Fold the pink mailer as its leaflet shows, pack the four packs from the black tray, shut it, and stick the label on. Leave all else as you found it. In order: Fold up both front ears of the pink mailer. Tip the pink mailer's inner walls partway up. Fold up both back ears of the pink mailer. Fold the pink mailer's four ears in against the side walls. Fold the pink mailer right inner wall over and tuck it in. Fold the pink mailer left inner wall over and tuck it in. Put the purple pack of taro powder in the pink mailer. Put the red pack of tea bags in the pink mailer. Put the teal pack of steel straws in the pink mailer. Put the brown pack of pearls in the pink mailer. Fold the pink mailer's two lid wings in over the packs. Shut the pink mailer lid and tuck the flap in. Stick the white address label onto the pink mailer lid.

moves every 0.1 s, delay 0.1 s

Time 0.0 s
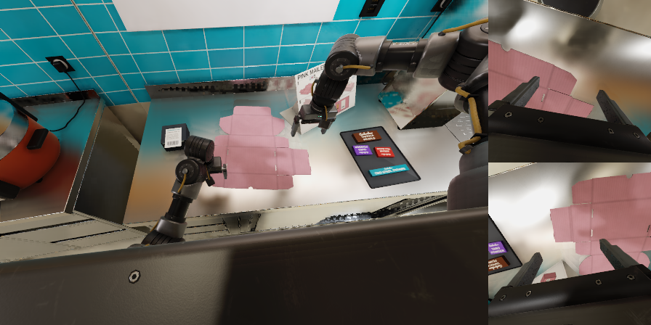C560 R562637362500600500401500489110e607544329 L466670328500600500401500489110e444638258

hold
B500500502
B500500507
B500500514
B500500521
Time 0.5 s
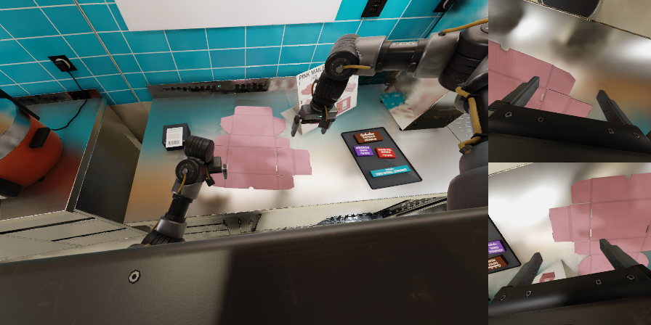C560 R562637362500600500401500489110e608544329 L466669328500600500401500489110e443638258

R498500500 L499500500 B500500528
B500500535
L499500500 B500500541
R499499500 B500500546
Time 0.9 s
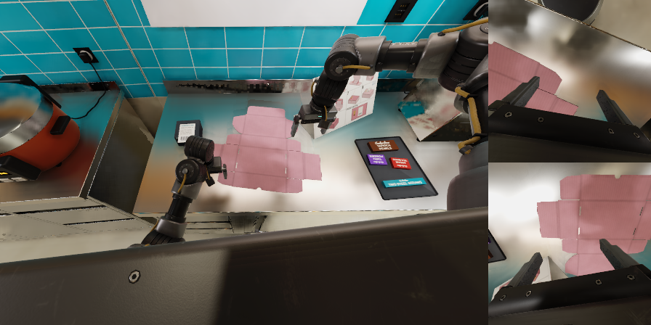C560 R562637362500600500401500489110e609544327 L466669328500600500401500489110e444638259

L499500499 B500500552
L499500499 B500500558
R499500500 B500500562
B500500566
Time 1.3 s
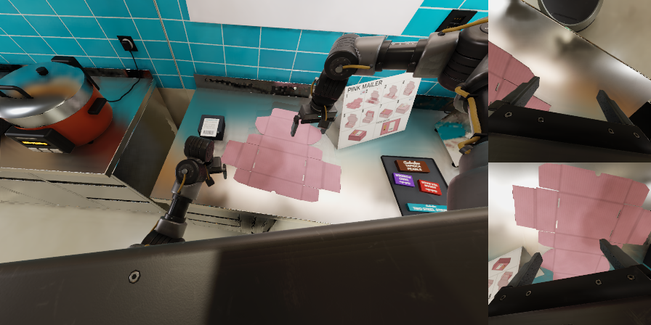C560 R562637362500600500401500489110e610544327 L465670328500600500401500489110e444638259

R499500500 B500500570
B500500573
B500500578
R499499500 B500500580
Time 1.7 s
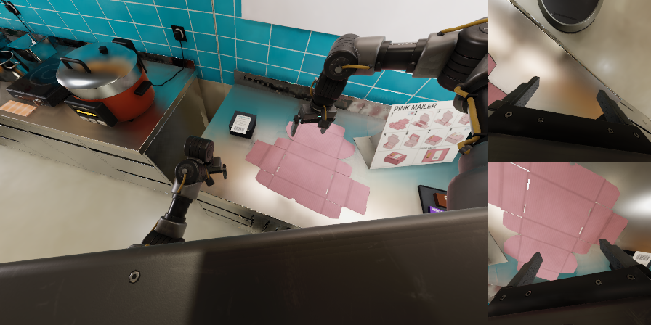C560 R562637362500600500401500489110e610544326 L465670328500600500401500489110e444638259

L499500500 B500500582
B500500583
B500500582
R500500499 L500499499 B500500584
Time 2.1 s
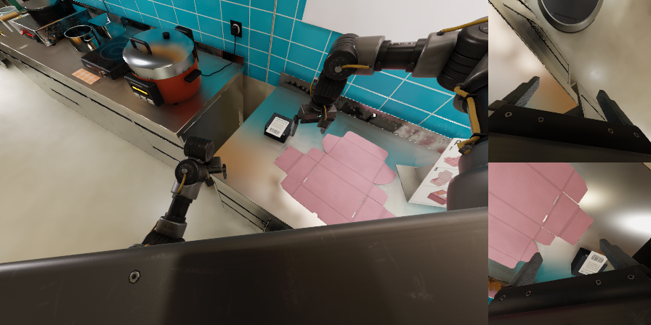C560 R562637362500600500401500489110e610544326 L465670328500600500401500489110e445638259

B500500582
B500500582
B500500581
B500500578
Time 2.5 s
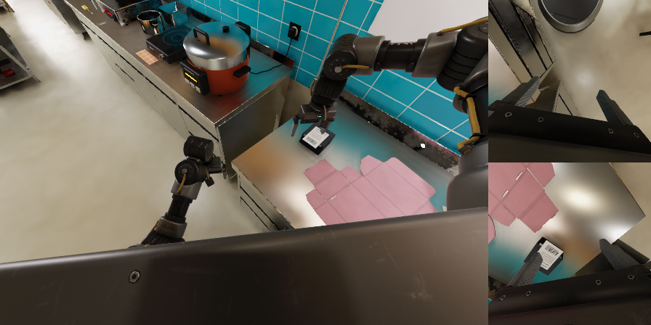C560 R562637362500600500401500489110e610544326 L465669328500600500401500489110e445638259

B500500576
B500500573
B500500568
B500500564
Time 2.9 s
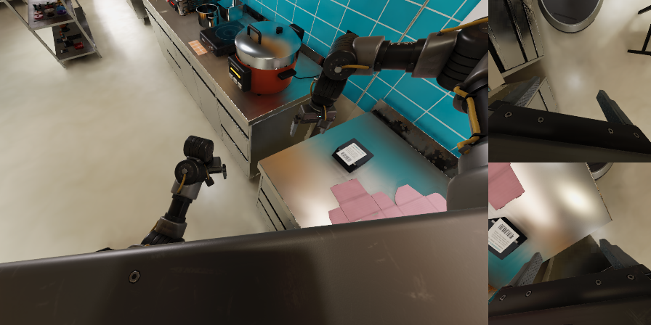C560 R562637362500600500401500489110e610544327 L465669328500600500401500489110e445638259

B500500560
B500500554
R501500499 L501500500 B500500548
B500500543
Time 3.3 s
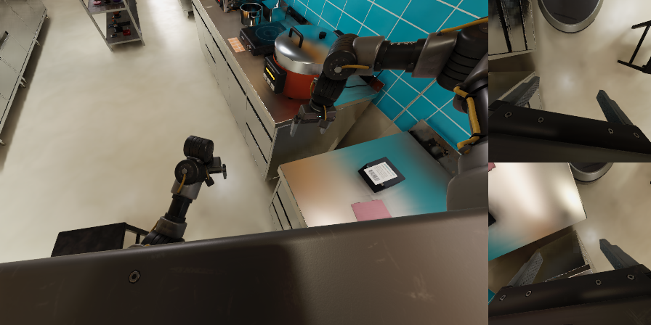C560 R562637362500600500401500489110e609544327 L465669328500600500401500489110e444638258

B500500536
R501499500 B500500530
B500500523
R501500500 B500500517
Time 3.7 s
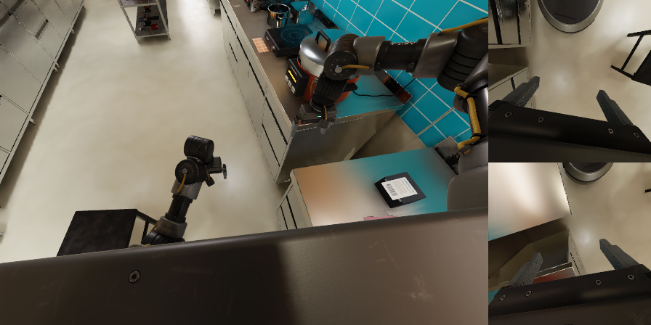C560 R562637362500600500401500489110e608544328 L466670328500600500401500489110e444638258

R502500499 L501500500 B500500510
B498500503
B490500500
L501499499 B477500499
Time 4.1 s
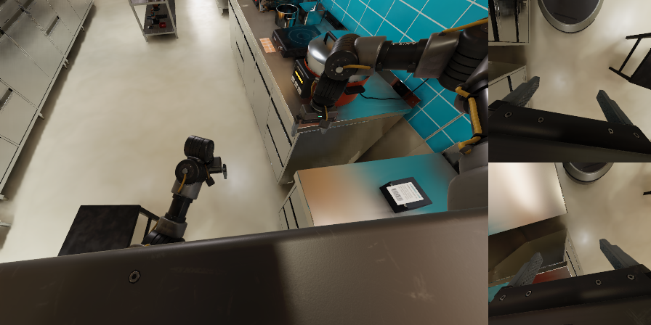C560 R563637362500600500401500489110e608544329 L466670328500600500401500489110e444638257

B463500499
B452500500
B444500500
B441500500
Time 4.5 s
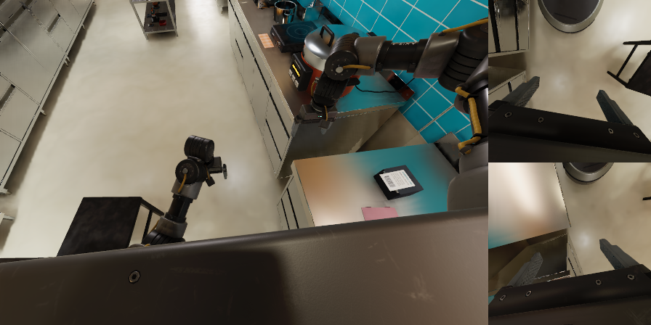C560 R563637362500600500401500489110e607544332 L466670328500600500401500489110e443638260

B443500500
B448500500
B457500499
B468500500
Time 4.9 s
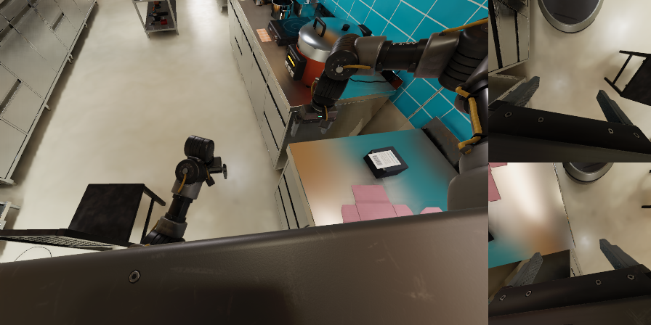C560 R563637362500600500401500489110e607544332 L466669329500600500401500489110e443638261

B483500500
B495500498
B500500493
B501500485
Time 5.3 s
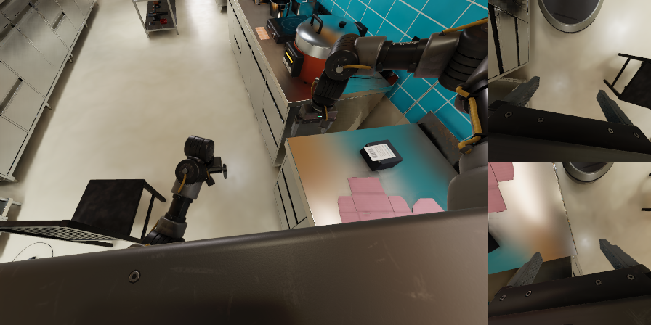C560 R563637362500600500401500489110e607544330 L466669329500600500401500489110e444638258

B500500477
R502498496 L502498497 B500500469
B500500462
R501500499 B500500455
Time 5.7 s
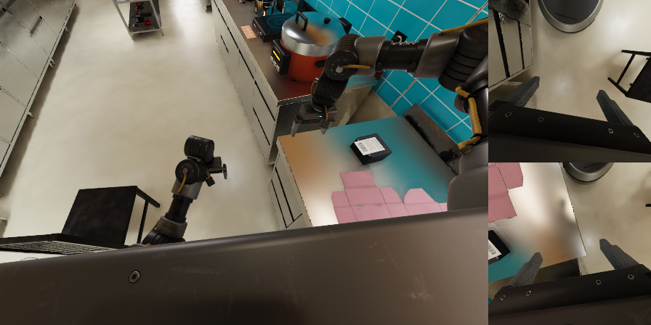C560 R563637362500600500401500489110e606544331 L466669329500600500401500489110e443638257

B500500448
R501501501 B500500443
L501500500 B500500438
B500500432
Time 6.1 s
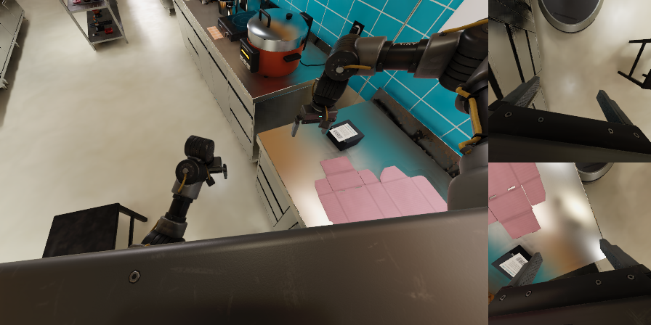C560 R563637361500600500401500489110e605544331 L466670328500600500401500489110e443638256

B500500429
B500500425
L500500500 B500500422
B500500419
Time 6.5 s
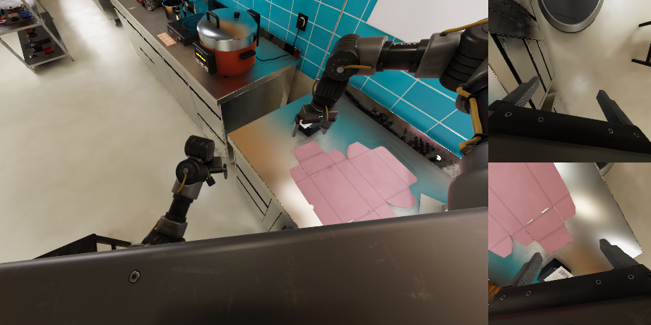C560 R563637362500600500401500489110e604544332 L466670328500600500401500489110e442638256

B500500419
B500500417
B500500417
B500500419
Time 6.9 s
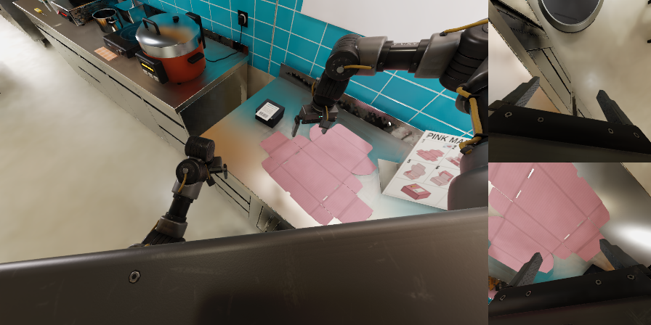C560 R563637362500600500401500489110e604544332 L466670328500600500401500489110e442638256

B500500420
B500500421
B500500425
B500500429
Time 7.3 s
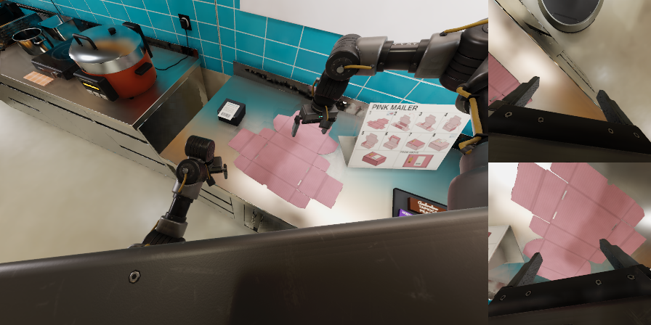C560 R563637362500600500401500489110e605544332 L466670328500600500401500489110e443638256

B500500434
B500500439
B500500446
B500500451
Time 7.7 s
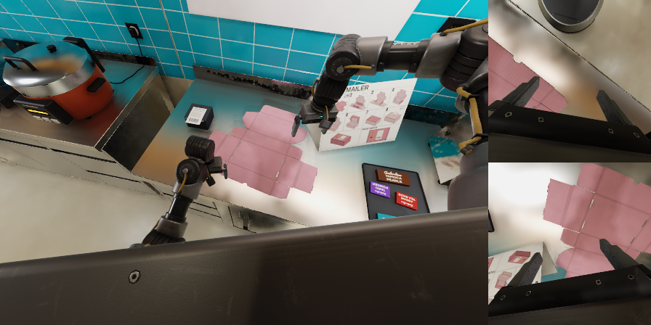C560 R563637362500600500401500489110e605544331 L466670328500600500401500489110e443638257

B500500457
R499500500 L499500500 B500500465
B500500472
B500500480
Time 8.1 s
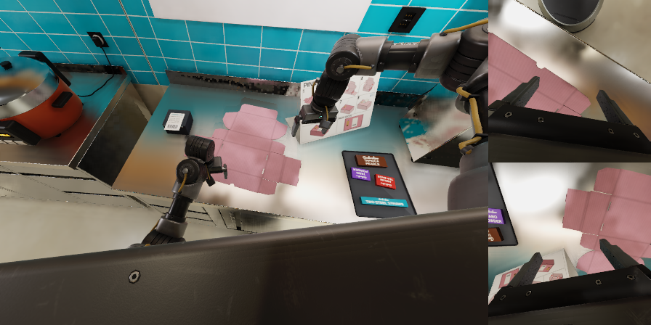C560 R563637362500600500401500489110e606544330 L466670328500600500401500489110e443638257

R498500500 B500500487
R498500501 L498500499
hold
R499499500 L499500500
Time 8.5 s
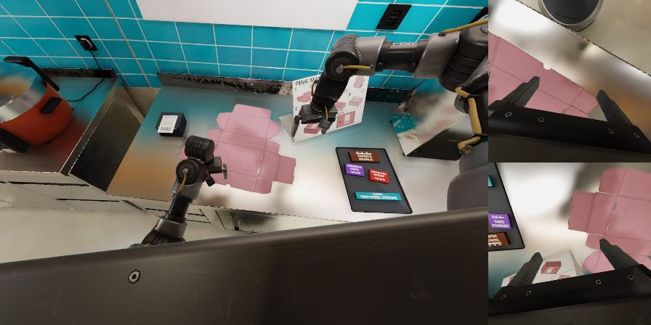C560 R562637362500600500401500489110e607544329 L466670328500600500401500489110e443638258

hold
hold
hold
L500499501501501500500
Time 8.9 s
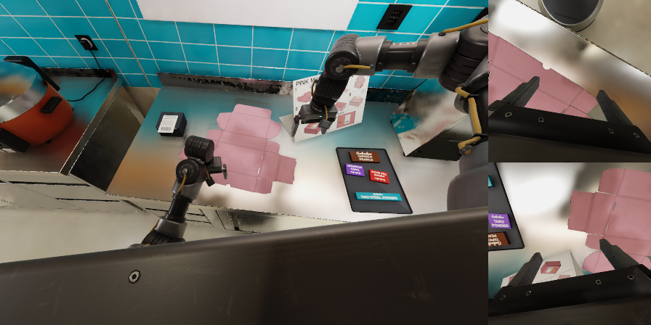C560 R562637362500600500401500489110e607544329 L466670328500600500401500489110e444638258

L499496509504505501500
L499490522510512504500
L499482539516521507500
L501473552522531511500
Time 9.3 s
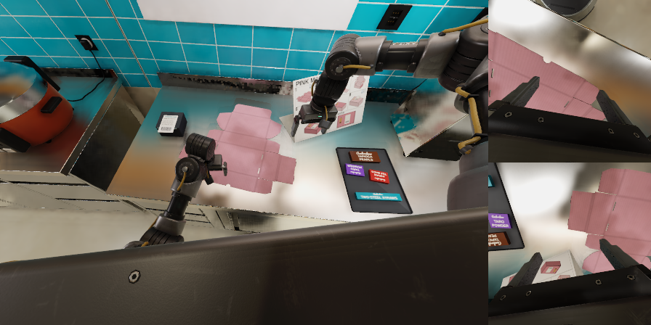C560 R563637362500600500401500489110e607544329 L466667334497600509400497500110e442638260

L506463562527540515500
L512456565531549520500
L519451562531555524500
L526450554531561529500e450468543
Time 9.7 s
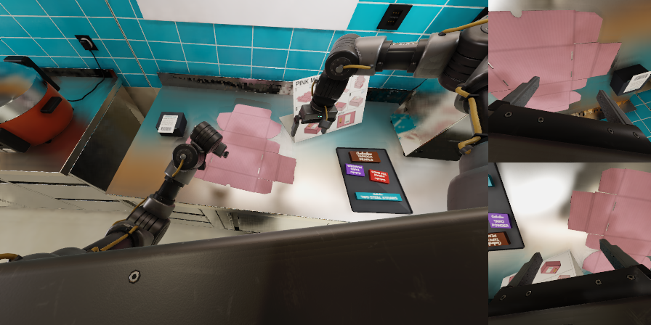C560 R562637362500600500401500489110e607544329 L469652359492587549420465548110e431633272

L530455542529565535500e447461542
L527468526525566539500e446455539
L519484510520565542500
L505501497515563543500e448448527
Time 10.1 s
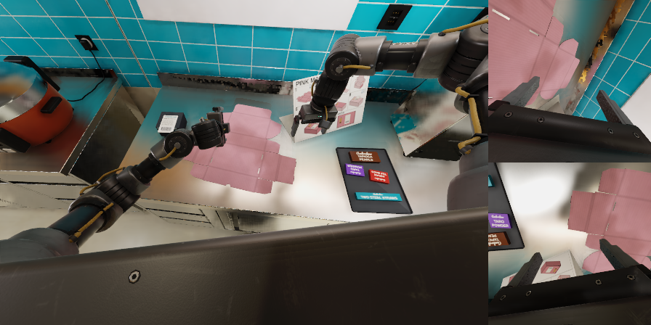C560 R563637362500600500401500489110e607544329 L480636374513563577506422563110e411617290

L488515486509559542500e449445521
L471524478504553539500e452444514
L456527473499547536500e456446508
L447527470495540531500e462451503
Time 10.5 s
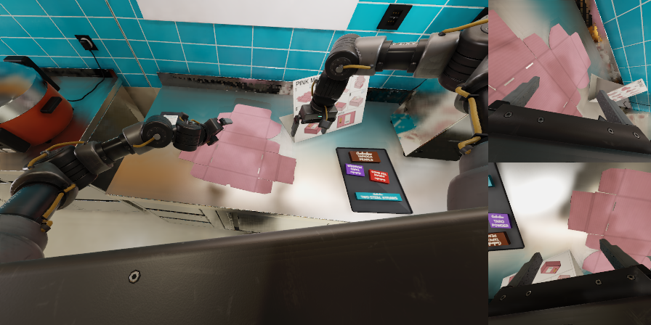C560 R563637362500600500401500489110e608544329 L474642368533568565582445517110e391596299

L443523470493534527500e468456500
L446518472492527521500e474463497
L456512477492519515500e481471497
L468508482493513510500e487480497
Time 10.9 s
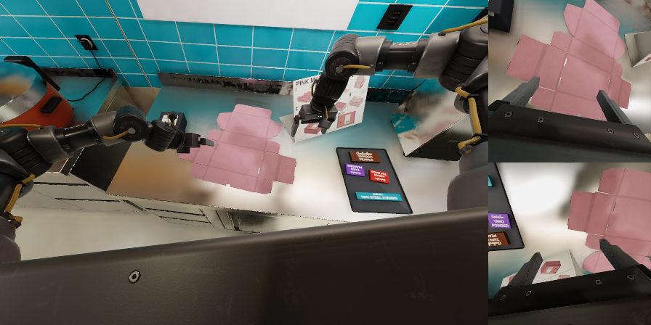C560 R563637362500600500401500489110e608544329 L452651357531584544595475481110e378579299

L482504489496507506500
L493502496
L499501499
hold
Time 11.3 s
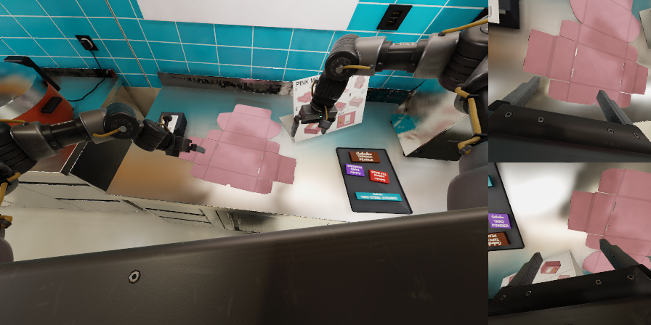C560 R563637362500600500401500489110e608544329 L446652353528588538595481473110e374574298

hold
R491502491500481500494 L499499498497501502494
R482504483501461501487 L498498497494501503487
R478505479501451501500 L498497497493500504500
R478505479501451501490e491496504 L499498497493500504494
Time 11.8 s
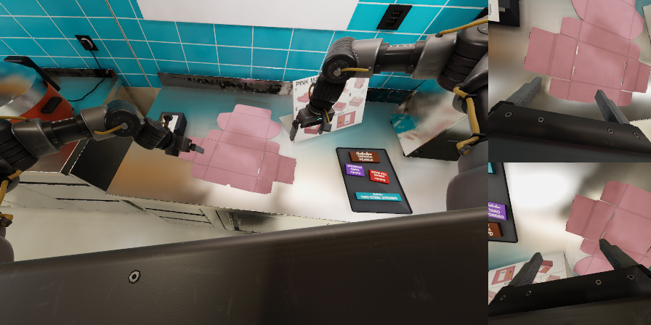C560 R559638359500600500407500464102e607544330 L445652353526590534595482473097e375572299

R478505479501451501500 L499497497493500504500
R478506478501451501493 L499497497493501504494
R478506478501450501500 L498497497492501504500
R478507478501450501494e486498506 L498497497492500505494
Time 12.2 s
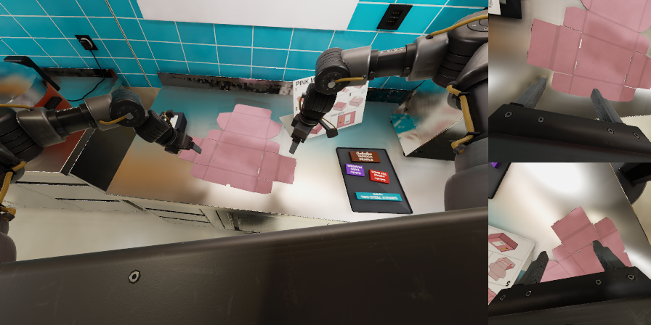C560 R550640350498600501451500413085e603543331 L445651352522594525595485474085e379569304

R479507479502451501500 L499498497493500505500
R478507479502451501494 L499498497493501504493
R478507478502451500500 L498498497493501504500
R477508478503450500494 L498497497493500504494
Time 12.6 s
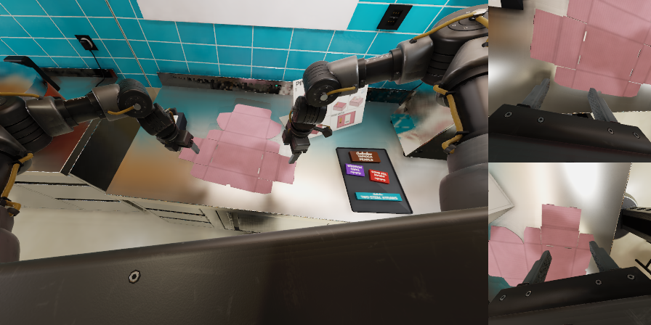C560 R542643341496600501518502402073e597543334 L444650350516598515596488475072e384566308

R478508479503450501500e478503507 L498497497493500504500e513490510
R478508479503451501493e479502506 L498497496493501504494
R478508479503451501500e476503506 L499498496493501504500e515486511
R479508479502454500500 L499498497493500504500e515486510
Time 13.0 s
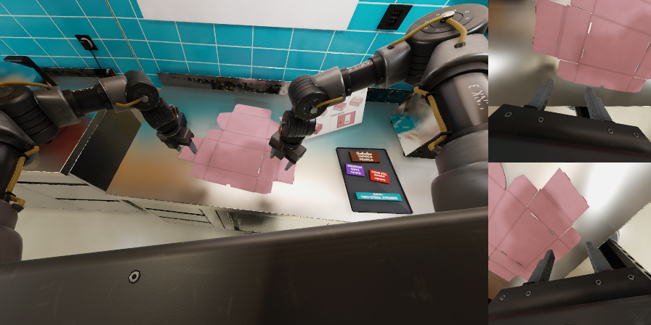C560 R533646333494600502577506437060e588544336 L443649349511599505597491476060e389563312

R488505487501470500500 L499498499495500503500
R495502495
hold
hold
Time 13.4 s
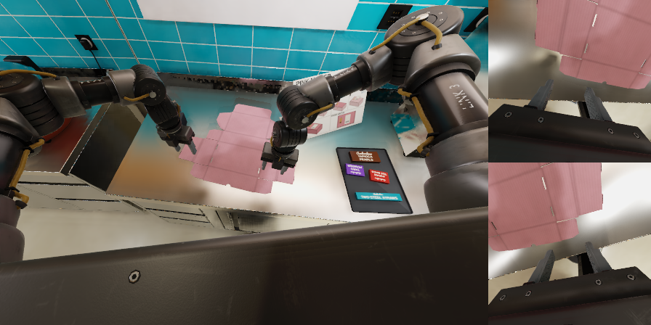C560 R527648327493600501597507476060e582546338 L443649348507600498597493476060e394559315

hold
hold
R500504500e500505500 L500504500e499504499
R500511500e500512500 L500511500e499511499
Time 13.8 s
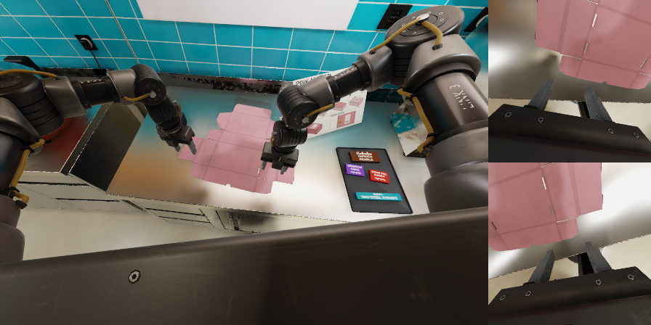C560 R527648327493600501597507476060e582546338 L443648349507600498597493476060e394559315

R500519500e500519500 L500519499e500520500
R500525500e499525500 L500525500e500525500
R500530500e499529500 L500530500e501528500
R500527500e500527500 L500527500e500526500
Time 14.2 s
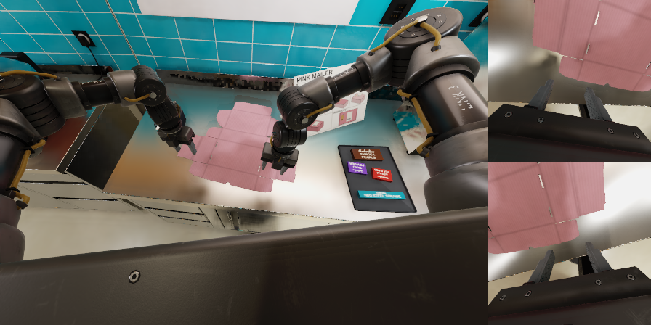C560 R527649327493600501597507475060e582546338 L443649348507600498597493476060e394560315

R500523500e500524500 L500524500e500524500
R500523500e500524500 L500523500e500524500
R500523499e500523500 L500523499e500523500
R500521500e500521500 L500521500e500521500
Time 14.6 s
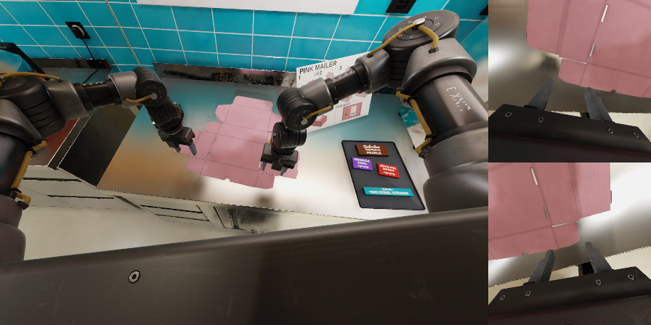C560 R527650327493600501597507476060e582547338 L443650349507600498597493476060e394560315

R500520500e500520500 L500520500e500521500
R500518500e500518500 L500518500e499519500
R500512500e500513500 L500512499e499514500
hold
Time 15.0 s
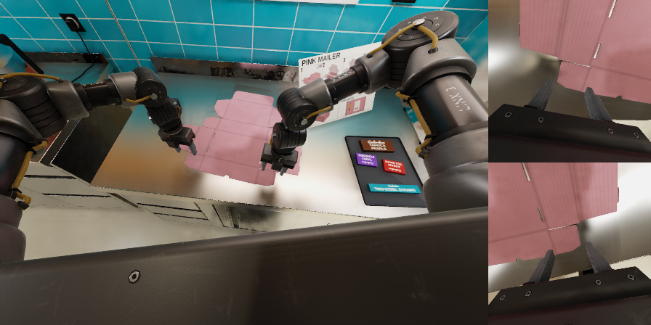C560 R527650327493600501597507475060e582547338 L443650348507600498597493476060e394560314

hold
hold
hold
hold
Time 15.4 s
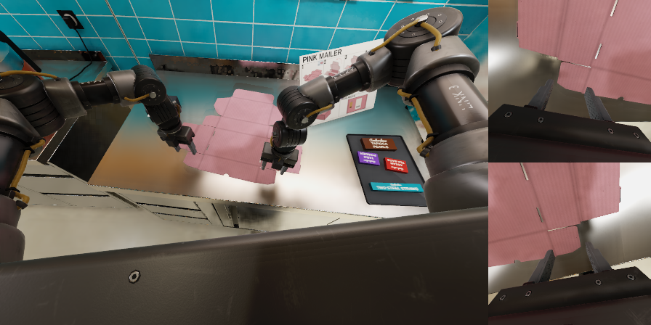C560 R527649328493600501597507475060e582546338 L443649348507600498597493476060e394560315

R500518501501500500500 L500518502
R499533502 L500533503
R500533501 L500533502
R500521501 L500522502
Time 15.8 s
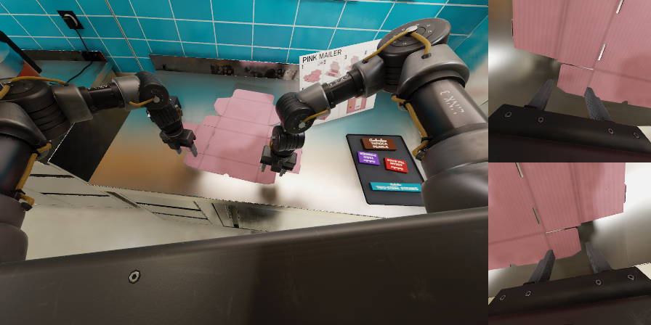C560 R527655328493600502597507476060e581552338 L443655349507600498597493476060e395564315

R500513500 L500513500501500500500
R500510499 L500510498
R500508499 L500508499
R500508500 L500508500
